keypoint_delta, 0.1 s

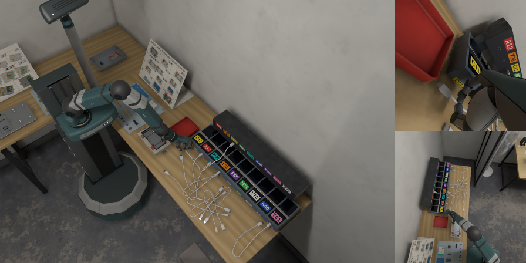R -121 1681 1029, 10 94 -33, 95 0 30, 0, tips 18 37 106, 21 49 107, 6 45 63. Base. Camera 1703, -2 82 57, 100 3 0

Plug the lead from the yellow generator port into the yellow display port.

R500509499501500499501500499t501508496i500493496m500500500 B500500500
